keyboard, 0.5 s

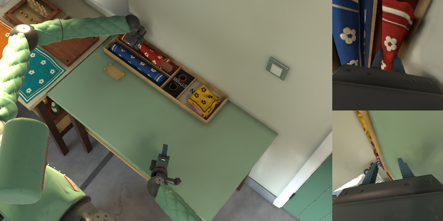R -6 1733 713, 12 42 90, -23 89 -39, 56. L -135 1777 1330, 12 98 15, 62 -19 76, 26. Base. Camera 1809, 0 88 47, 100 0 0

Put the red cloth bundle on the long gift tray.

L> d2 r25 s3 q1 x3
